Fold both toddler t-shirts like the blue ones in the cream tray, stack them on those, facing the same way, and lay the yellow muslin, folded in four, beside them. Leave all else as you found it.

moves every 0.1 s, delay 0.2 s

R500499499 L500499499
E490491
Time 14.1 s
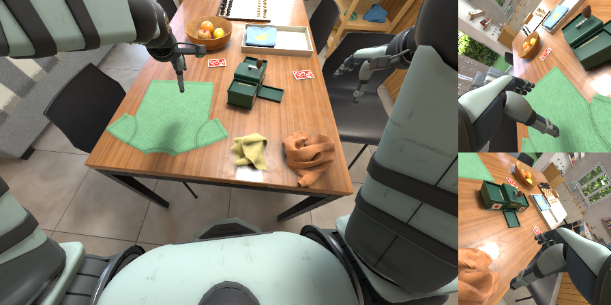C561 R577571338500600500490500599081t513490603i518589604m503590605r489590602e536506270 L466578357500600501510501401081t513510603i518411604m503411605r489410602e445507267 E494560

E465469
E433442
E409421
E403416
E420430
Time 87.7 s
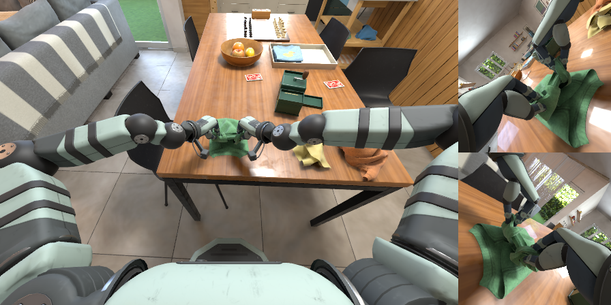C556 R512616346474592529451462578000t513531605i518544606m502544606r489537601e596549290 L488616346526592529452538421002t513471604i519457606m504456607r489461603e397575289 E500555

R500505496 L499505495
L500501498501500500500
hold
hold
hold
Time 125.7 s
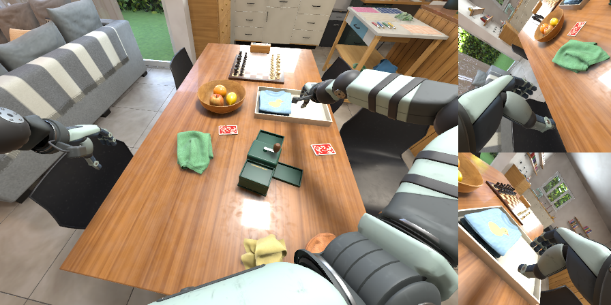C553 R580605398505595531516469594039t513513604i517565605m503565606r490565602e595543298 L418587315500600500500500400066t512500604i517422605m503421605r489421602e384541235 E485552

R506523511490500502500t500499500
R505524510491500501500i500502501
R504524508492500501500
R503524506493500501500
R502523504494500501500
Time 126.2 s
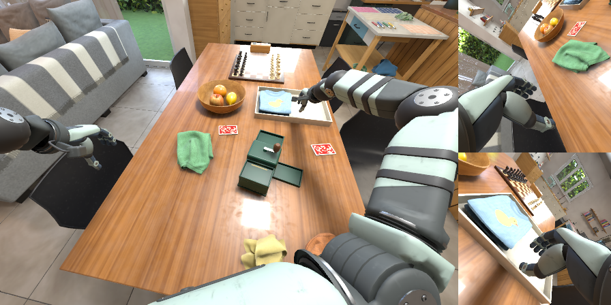C553 R582617404502599514516485598035t513516604i517564605m503563605r490564602e586549308 L418587315500600500500500400066t512500604i517422605m503421605r489421602e384541235 E485552

R502522502495500501500
R501517501496500501500
R501511500497500501500
R500505499499500500500
hold
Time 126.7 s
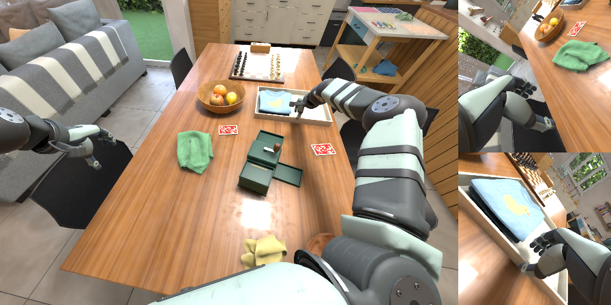C553 R584629405500600504516496599036t513515604i517564606m503563606r490564602e581556313 L418587315500600500500500400066t512500604i517422605m503421605r489421602e384541234 E485552

hold
hold
R501501499
R501503499499500500500
R500506498499501500500
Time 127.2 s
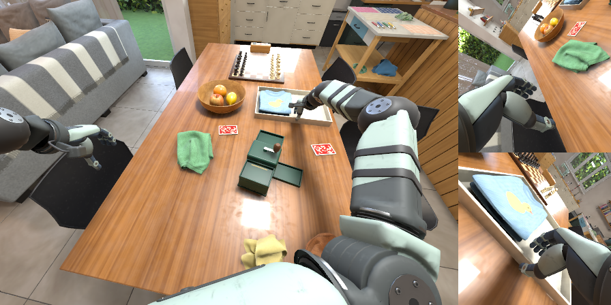C553 R584630406500600503516497599036t513515604i517564606m503563606r490564602e581557313 L418587315500600500500500400066t512500604i517422605m503421605r489421602e384541235 E485552

R499508498499501500500
R499508498498501500500
R500506498
R500505498499501500500
R500504498
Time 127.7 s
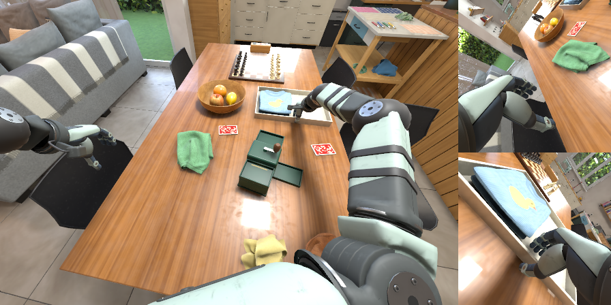C553 R584634405500600501518499598036t513515604i517564606m503563606r490564602e579559314 L418587315500600500500500400066t512500604i517422605m503421605r489421602e384541235 E485552

hold
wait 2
Rt500503501i500495500m500496500r500496500
Rt500505501i500494500m500494500r500495500
Rt500505500i500493500r500495500
Rt500506500i500493500m500494500r500495500
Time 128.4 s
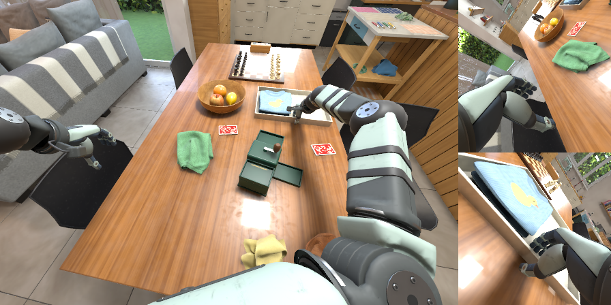C553 R584635405500600500518500598033t513516605i517561606m503562606r490562602e579560314 L418587315500600500500500400066t512500604i517422605m503421605r489421602e384541235 E485552

Rt500506500i500493500m500494500r500495500
Ri500493500m500494500r500495500
Rt500505500i500493500m500494500r500495500
Rt499506500i500493500m500494500r500495500
Rt499506499i500493499m500494499r500495500
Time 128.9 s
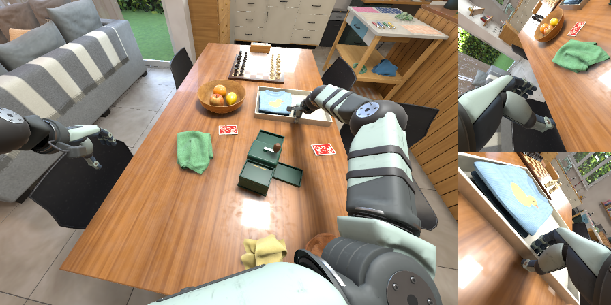C553 R584635405500600500518500598015t513524605i517551606m503552606r490555602e579560314 L418587315500600500500500400066t512500604i517422605m503421605r489421602e384541235 E485552

Rt500506499i500496499m500494499r500495500
Rt500506500i500498499m500498500r500495500
Rm501500500r500495500
Rt500503499i500495499m500499499r500493500
Rt501507497i500492498m500497498r500498499
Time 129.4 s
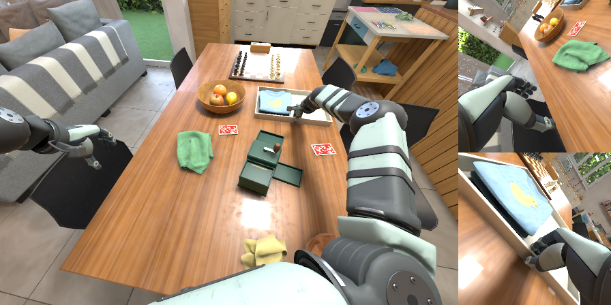C553 R584635405500600500518500598004t512531605i518547606m503547606r490547603e579560314 L418587315500600500500500400066t512500604i517422605m503421605r489421602e384541235 E485552

Rt501510495i499490497m500495498r500496498
Ri499492497m500497499
Rt501513496i499492497m500496499r500498499
Rm500497499
hold
R500499498
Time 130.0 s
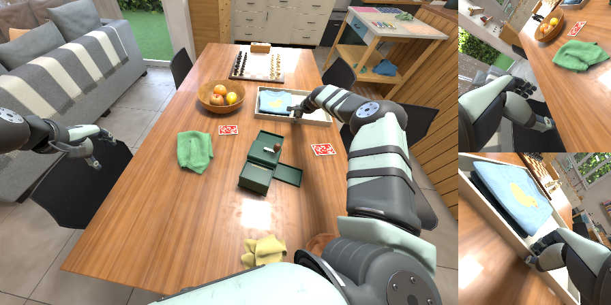C553 R584635405500600500518500598002t512531605i518545606m503545605r489545602e579560314 L418587315500600500500500400066t512500604i517422605m503421605r489421602e384541235 E485552

R500499497
R500499495
R499499494
R499499492
R499499492
R499499492
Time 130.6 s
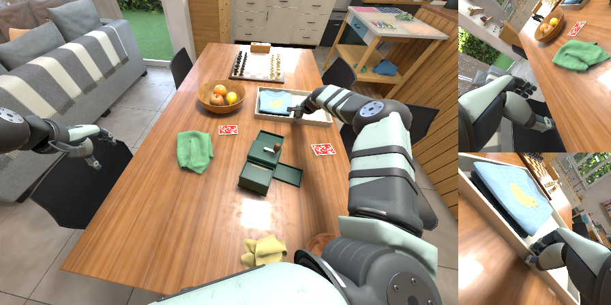C553 R583635403500600500518500598001t512531605i518545606m503545605r489545602e581558313 L418587315500600499500499400066t512500604i517422605m503421605r489421602e384541234 E485552

R499499493
R499499493
R499499493e505501498
R499499493
R499499493
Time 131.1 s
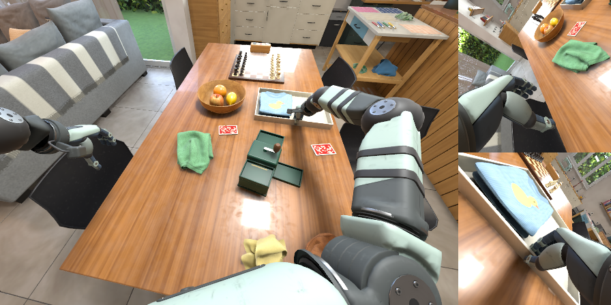C553 R583635400500600500518500598001t512531605i518545606m503545605r489545602e584557311 L418587315500600500500500400066t512500604i517422605m503421605r489421602e384541234 E485552

R499498492
R499498492
R499499493
R499499494500500501500
R499498493
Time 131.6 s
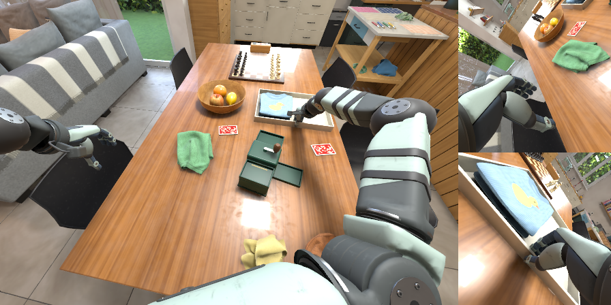C553 R582635397500600500518500598001t513531605i518545606m503545605r489545602e586555310 L418587315500600500500500400066t512500604i517422605m503421605r489421602e383541234 E485552

R499498493
R499499493
R499499493
R499498492
R499498492
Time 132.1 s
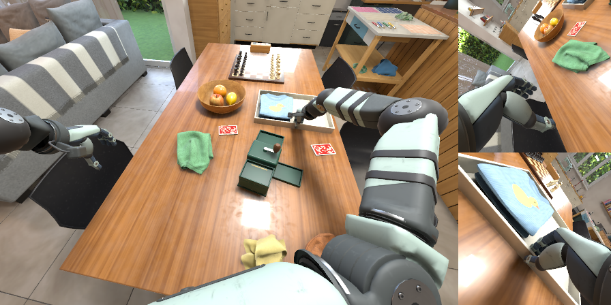C553 R582635395499600500518500598001t513531605i518545606m503546605r489545602e588554308 L418587315500600499500499400066t512500604i517422605m503421605r489421602e383541234 E485552

R499498493
R499498494
R499498493
R499498493
R499498493
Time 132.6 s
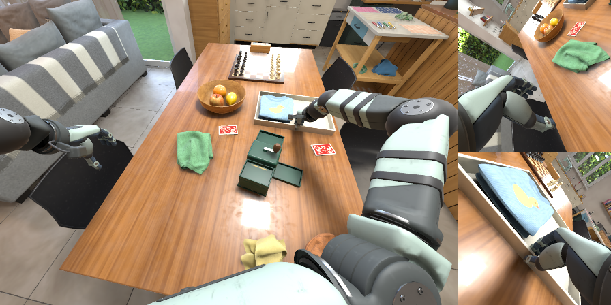C553 R581635391499600500518500598001t513531605i518545606m503546605r489545602e591553306 L418587315500600499500499400066t512500604i517422605m503421605r489421602e383541234 E485552

R499498493
R499498493
R499498493
R499498493
R499498493t500512495i499490496r501498499
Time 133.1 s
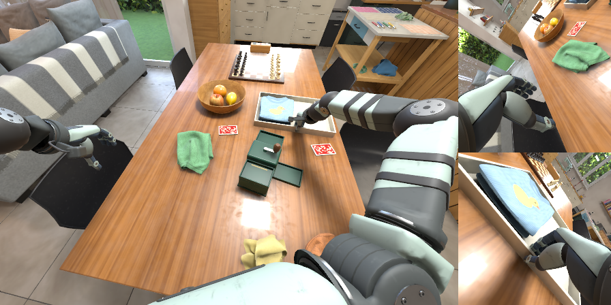C553 R581635389499600500518500598002t513531605i518545606m503545605r489545602e593552304 L418587315500600500500500400066t512500604i517422605m503421605r489421602e383541234 E485552

R499498493
R499498493
R499498493
R498498493
R499498493i499491497r500499500
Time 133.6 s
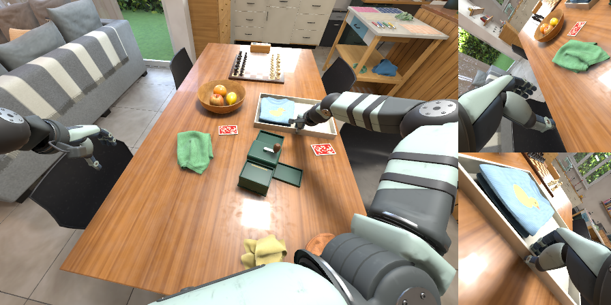C553 R581635385499600500518500598002t513531604i518545606m503545605r490545602e595552302 L418587315500600499500499400066t512500604i517422605m503421605r489421602e383541234 E485552

R499498494
R499498495
R499498496
R499498496
hold
